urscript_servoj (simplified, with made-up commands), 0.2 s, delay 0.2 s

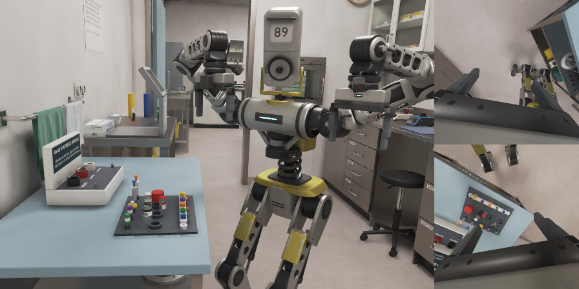R joints 131 10 -100 77 -50 97 -114, 404 1 1144, 0 0 -100, 0 100 0, 110. L joints 5 120 15 104 124 -101 20, 325 397 1119, 0 0 -100, 0 -100 0, 110. Torso joints 356. Base. Camera 1135 682 1268, -72 -66 -21, -68 74 3
right: servoj([2.2873, 0.1692, -1.7389, 1.3431, -0.8766, 1.7007, -1.9831])
right: rq_move(0)
left: servoj([0.0898, 2.0876, 0.2683, 1.8189, 2.1704, -1.7566, 0.3553])
left: rq_move(0)
set_torso([0.356])
set_base([0.000, 0.000, 0.0000])

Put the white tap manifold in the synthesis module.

right: servoj([2.3547, 0.3856, -1.7847, 1.6682, -1.0717, 1.5456, -1.8755])
left: servoj([0.0906, 2.0876, 0.2681, 1.8194, 2.1704, -1.7571, 0.3556])
set_base([0.000, 0.000, 0.0007])
